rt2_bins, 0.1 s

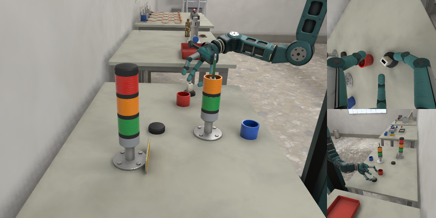R 499 29 69, 48 43 -77, -57 -51 -64, 71, tips 0 -49 152, 35 20 153, -36 21 152. Base. Camera 419 1092 424, 16 -89 -42, -98 -19 2

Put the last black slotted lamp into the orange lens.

0 130 129 124 128 128 128 152 128 131 128 128 128 128 128 128 128 128 128 128
